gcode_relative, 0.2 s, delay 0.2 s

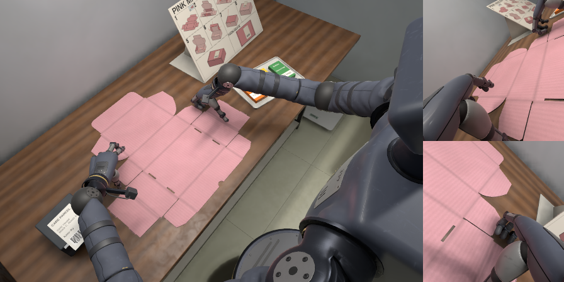R 596 -184 791, -17 0 -98, 98 1 -17, 96, tips 17 -30 115, 23 81 105, 4 84 111, -13 79 106, -32 69 91. L 665 179 820, 26 -31 -91, -59 70 -41, 96, tips 15 12 123, 23 -106 124, 6 -106 125, -10 -40 66, -21 -39 60. Base. Camera 136 355 1648, 36 -43 -83, -78 -63 -2

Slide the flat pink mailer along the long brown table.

T1 G91 G1 X0.0 Y-0.2 Z-0.5 A-0.1 B0.1 C0.0 S96.0
T2 G91 G1 X-0.3 Y0.0 Z-0.9
